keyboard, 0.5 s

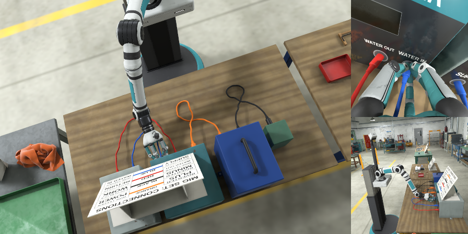R -213 1405 268, 36 33 -87, -82 56 -13, 10, tips 0 -9 146, 7 -1 146, 3 10 146, -11 17 147, -19 -8 146. Base. Camera 1490, -9 94 33, 99 10 0

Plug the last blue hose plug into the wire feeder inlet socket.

> w2 z3 thumb 0 -12 6 index 15 -3 10 middle 9 17 11 ring -10 15 9 little -17 -8 9
